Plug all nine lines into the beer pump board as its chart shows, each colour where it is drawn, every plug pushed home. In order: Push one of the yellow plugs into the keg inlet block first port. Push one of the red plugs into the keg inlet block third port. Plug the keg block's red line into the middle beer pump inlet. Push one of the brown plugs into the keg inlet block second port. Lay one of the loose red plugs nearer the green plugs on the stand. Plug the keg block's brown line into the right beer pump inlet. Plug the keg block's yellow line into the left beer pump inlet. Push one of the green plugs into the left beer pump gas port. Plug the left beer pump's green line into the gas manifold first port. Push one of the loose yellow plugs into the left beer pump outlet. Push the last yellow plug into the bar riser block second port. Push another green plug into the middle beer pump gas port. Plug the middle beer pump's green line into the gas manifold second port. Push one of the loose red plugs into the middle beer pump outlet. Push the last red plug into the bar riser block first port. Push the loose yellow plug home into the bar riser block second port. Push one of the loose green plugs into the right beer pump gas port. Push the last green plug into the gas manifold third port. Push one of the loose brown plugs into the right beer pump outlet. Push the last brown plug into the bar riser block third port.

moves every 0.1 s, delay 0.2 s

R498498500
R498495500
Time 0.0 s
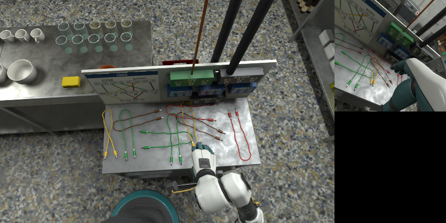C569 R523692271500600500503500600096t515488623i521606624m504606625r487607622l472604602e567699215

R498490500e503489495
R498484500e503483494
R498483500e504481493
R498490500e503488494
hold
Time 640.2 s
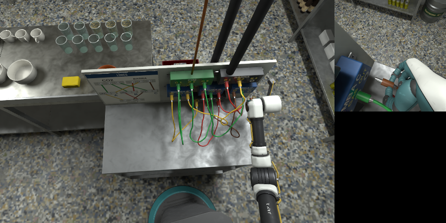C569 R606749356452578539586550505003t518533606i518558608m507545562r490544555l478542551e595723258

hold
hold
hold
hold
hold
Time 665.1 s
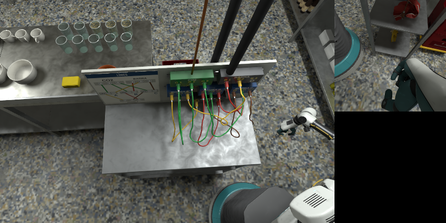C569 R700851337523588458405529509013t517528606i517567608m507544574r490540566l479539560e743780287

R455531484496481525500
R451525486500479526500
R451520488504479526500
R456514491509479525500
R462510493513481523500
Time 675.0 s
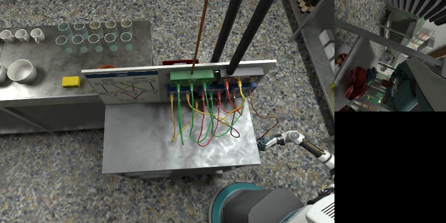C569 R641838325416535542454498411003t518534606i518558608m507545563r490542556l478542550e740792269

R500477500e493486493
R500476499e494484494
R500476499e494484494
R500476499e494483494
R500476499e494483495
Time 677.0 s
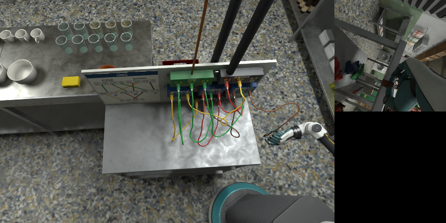C569 R641793325416534542454498411003t518534606i518558608m507545563r490542556l478542550e731757261

R499475499e498477499
R500477499e498478499
R500477499e498478499
R500478499e498478499
R499477499i505477482r499501500e498477499
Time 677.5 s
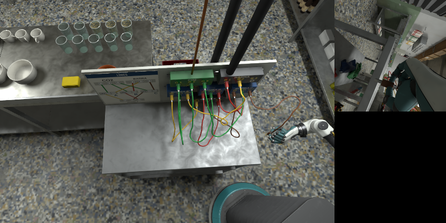C569 R641782325416536542454498411003t518534606i518558608m507545563r490542556l478542550e730746260

R499476499e498477499
R499477499e498477499
R499479499e498478499
R499483499e496480499
R499487499e497485500
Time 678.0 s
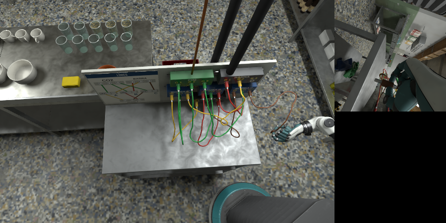C569 R641771325416535542454498411003t518534606i519558608m507545563r489543556l478542550e729735259

R499491499e499490500
hold
hold
R500498500
hold
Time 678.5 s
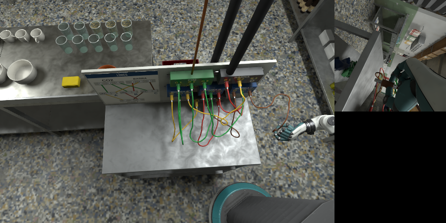C569 R641767325416535542454498411003t518534606i519558608m507545563r489543556l478542550e728731259

hold
hold
hold
hold
hold
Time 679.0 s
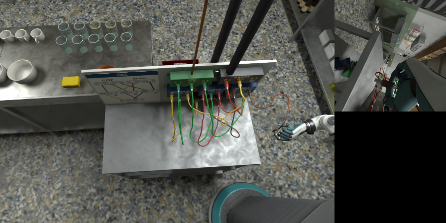C569 R641767325416536542454498411003t518534606i519558608m507545563r489543556l478542550e728731259

hold
R499486498496501498500
R498475496490503496500
R496469496483505494500
R494472496478507492500
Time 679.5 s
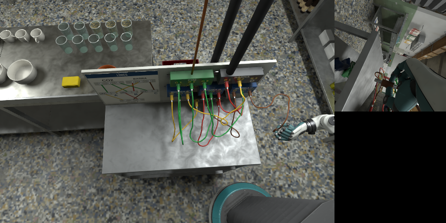C569 R641763324418540541453494412003t518534606i519558608m507545563r489543556l478542550e730730260

R493473498475509490500
R492474499473510489500
R492475500472511490500
R492475500472512490500
R492474500473512490500
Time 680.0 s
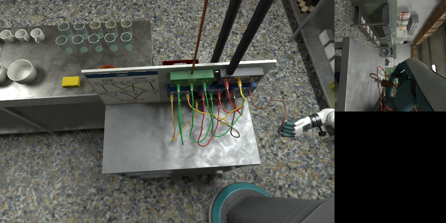C569 R639751323434569528436466431003t518534606i519558608m507545563r489543556l478542550e730727264

R491473500473513490500
R489472500473514491500
R488470500474515491500
R486466500474516491500
R484463501474516491500
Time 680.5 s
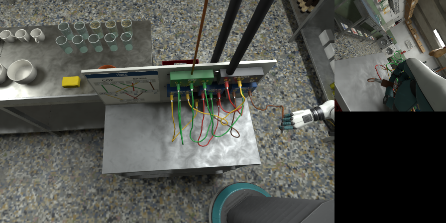C569 R635741323449585508419455462003t518534606i519558608m507545563r489543556l478542550e725726269

R480459501475517492500
R477457501475518492500
R474456501476519493500
R472456502476520494500
R472462504477521495500
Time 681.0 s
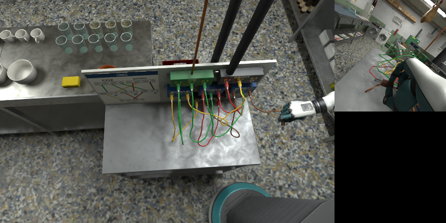C569 R626722323460590483409460506003t518534606i519558608m507545563r489543556l478542550e709727276

R472468506478523495500
R474478508479524496500
R475486509479524497500
R479495509479523497500
R481499509480523497500
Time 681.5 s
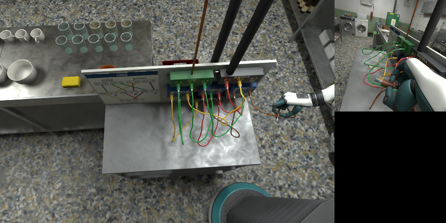C569 R613709326456583466418478552003t518534606i519558608m507545563r489543556l478542550e687727279

R485502508480524497500
R487503508480524497500
R489503507480524497500
R491502507481524498500
R493501506482525498500
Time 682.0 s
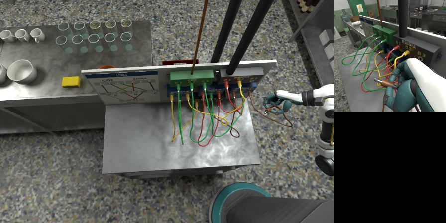C569 R605710331444572458445505583003t518534606i519558608m507545563r489543556l478542550e673727276

R495501506481525498500
R496500506481525499500
R496500506482525500500
R497500507482526501500
R497499507482526501500
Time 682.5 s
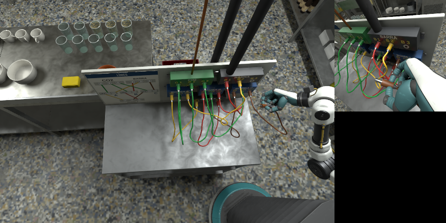C569 R602711335429560464483535592003t518534606i519558608m507545563r489543556l478542550e665727273

R497500508482526501500
R497500507483526502500
R497501508483526502500
R497501508483526502500
R496502508483526502500
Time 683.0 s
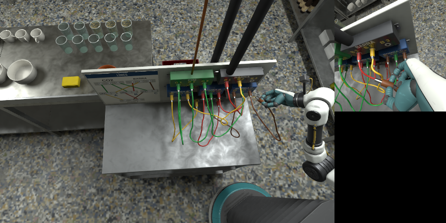C569 R601711340415549482519561577003t518534606i519558608m507545563r489543556l478542550e658725271

R496503508484526503500
R495504508485527503500
R495504508485527503500
R495504508486527503500
R495505508486526502500
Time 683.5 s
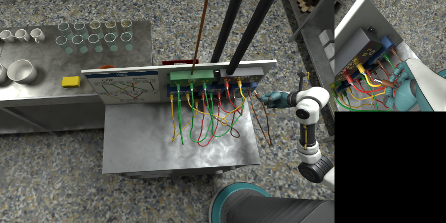C569 R598713346410543509543580543003t518534607i519558608m507545563r489543556l478542550e651722270

R496505509488523502500
R496505510490520502500
R497507514492516501500
R498507515494513501500
R500504511
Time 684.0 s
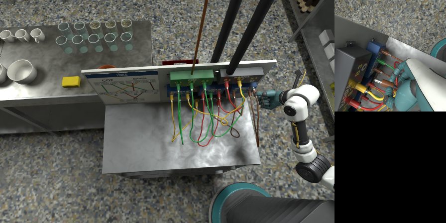C569 R597717352417545533550586509003t518534607i519558608m507545563r489543556l478542550e646717271

R500500504
R500498499500501500500
hold
R499498498500500500500
hold
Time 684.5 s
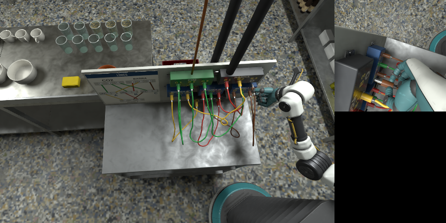C569 R597718356419545537550587503003t518534607i519558608m507545563r489543556l478542550e646716272

hold
hold
R500498498
hold
hold
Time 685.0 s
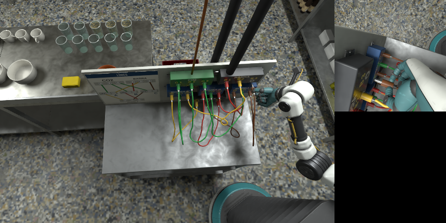C569 R597718356419545537550587503003t518534607i519558608m507545563r489543556l478542550e646716272

hold
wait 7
R499499507500503500500t503521487i505477482
R499500514500506500500
R499500512500506500500
R499499505
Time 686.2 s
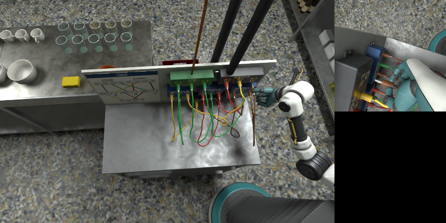C569 R596719358420545539550587502003t518534607i519557608m507545563r489543556l478542550e646714273

R500498501
R500497501
R500497502
R499498503
R500498503
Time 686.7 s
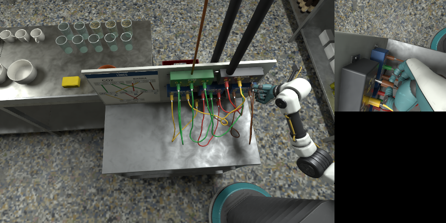C569 R596719361421545542550587499003t518534607i518557608m507545563r489543556l478542550e646713275

R500499501
R500499499
hold
hold
R501498500500499500500
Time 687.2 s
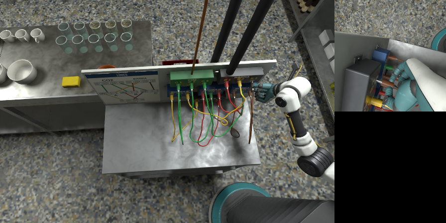C569 R596719362421545542550587500003t518534606i518557608m507545563r489543556l478542550e646712275

R502496501
R502496502500498500500
R501496504
R500496506499500500500
R500495509498501500500
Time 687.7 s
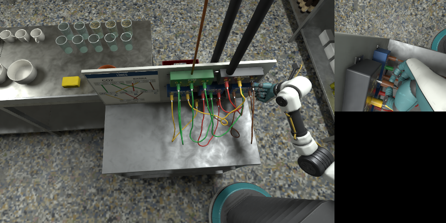C569 R597718363421545540550587501003t517534606i518557608m507545563r489543556l478542550e647712276

R499495511497502500500
R499494511497502500500
R499494513498502500500
R499494515499502500500t504521486i505478484
R498495515
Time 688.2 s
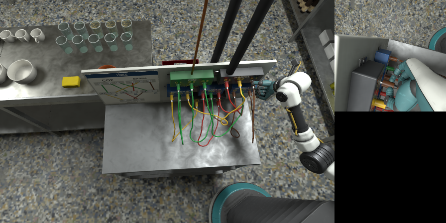C569 R597718365422548540550586495002t516534606i518558608m507545563r489543556l478542550e647707280

hold
R499496504503499501500
R500497498504498501500
R499498497
R499497497502499500500
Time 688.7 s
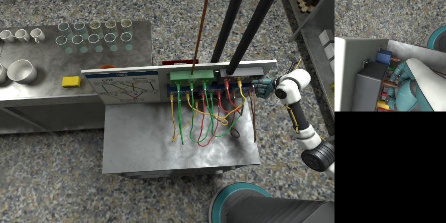C569 R597718366422547541550587495002t515535606i518559609m507545563r489543556l478542550e647707280

R499497497
hold
hold
Rt503517491i504482489
Rt501506497i501493497
Rt500499500i500501500
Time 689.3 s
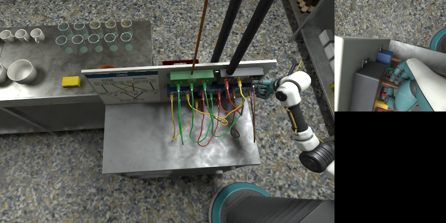C569 R597718366421546541550587498002t516535606i518559609m507545563r489543556l478542550e647708279

Rt500497500i500503500
Rt500495500i500504500
Rt500492500i499507499m500499505r500498503l501498504
Rt501496500i499507498m500498507r501497504l500499503
Ri499503499m500498508r500500505l501498505
R503498498m499500506r500500503
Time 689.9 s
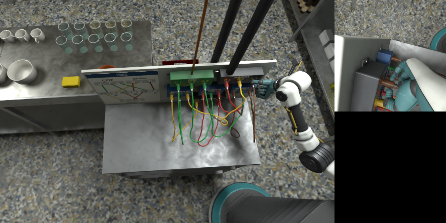C569 R596717366421546541550587498013t516527606i517566608m507544565r490542558l478541553e647708279

R513492492i500498500m499501504l500500502
R523486484501500501500r500500502l500500502
R530482473503500503500i500499500r500500502
R530483465506500506500m500500501r500500502
R525488459511500511500r500500502l500500502
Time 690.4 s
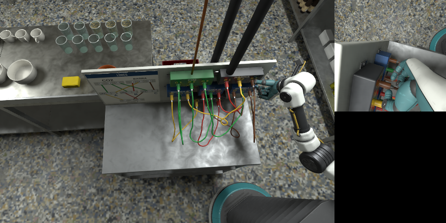C569 R602714362421545541549587498013t517527606i517567608m506544573r490541563l478540557e651714277

R520492457515500516500
R518492471513496515500l501500501
R519487492509491512500r500499501
R518484508501488506500
R517484511494487501500
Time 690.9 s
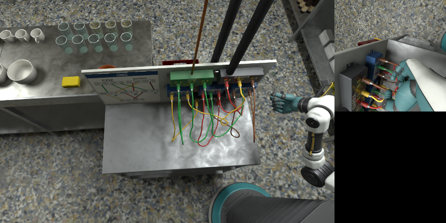C569 R614708346413521545531594516013t517527606i517567608m506544574r490541565l479539559e665732267

R514482506491488498500
R512481499491489497500
R507486494494493498500
hold
R500497497
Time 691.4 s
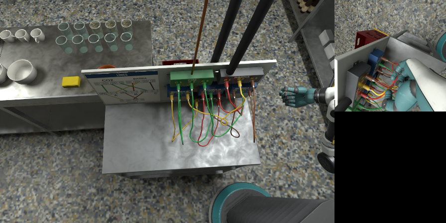C569 R621701349406523526527596512013t517527606i517567608m506544574r490540566l479539559e680724282

hold
hold
hold
hold
hold
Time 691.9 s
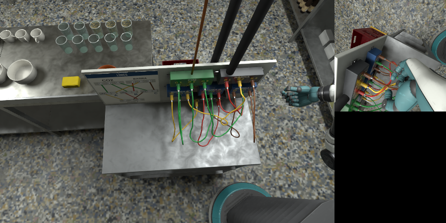C569 R621700348406524525527596511013t517527606i517567608m506544574r490540566l479539559e680723282

hold
hold
hold
hold
hold
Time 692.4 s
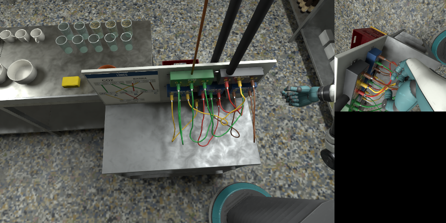C569 R621700348406524525527596512013t517527606i517567608m506544574r490540566l479539559e680723282

hold
hold
hold
hold
hold
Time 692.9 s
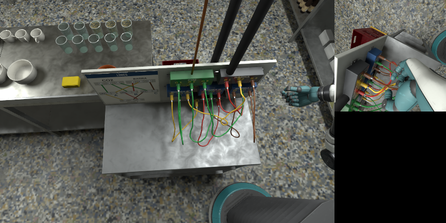C569 R621700348406524525527596512013t517527606i517567608m506544574r490540566l479539559e680723282

done
